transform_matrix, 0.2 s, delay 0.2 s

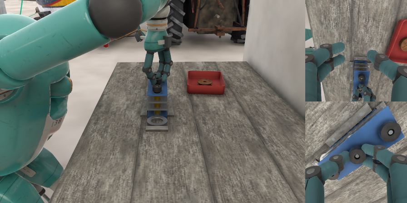R 449 11 98, 0 1 -100, 58 81 0, 17, tips 0 -17 145, 12 17 146, -12 16 146. L 419 222 189, -1 0 -100, 100 2 -1, 36, tips 0 27 145, 12 -26 146, -12 -26 146. Base. Camera 476 -784 385, -5 91 -42, 100 4 -2
right matrix: -0.814 0.581 -0.004 0.449 0.581 0.814 0.008 0.011 0.008 0.005 -1.000 0.098; gripper: 0.017; thumb: 0.000 -0.017 0.145; index: 0.012 0.017 0.146; middle: -0.012 0.016 0.146
left matrix: -0.022 1.000 -0.007 0.419 1.000 0.022 0.002 0.222 0.002 -0.007 -1.000 0.189; gripper: 0.036; thumb: 0.000 0.027 0.145; index: 0.012 -0.026 0.146; middle: -0.012 -0.026 0.146
base: 0.000 0.000 0.000

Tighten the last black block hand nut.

right matrix: 0.019 1.000 -0.004 0.448 1.000 -0.019 0.004 0.013 0.004 -0.004 -1.000 0.099; gripper: 0.002; thumb: 0.000 -0.003 0.139; index: 0.012 0.005 0.141; middle: -0.012 0.005 0.142
left matrix: -0.022 1.000 -0.007 0.418 1.000 0.022 0.001 0.222 0.001 -0.007 -1.000 0.189; thumb: 0.000 0.026 0.145; middle: -0.012 -0.027 0.146
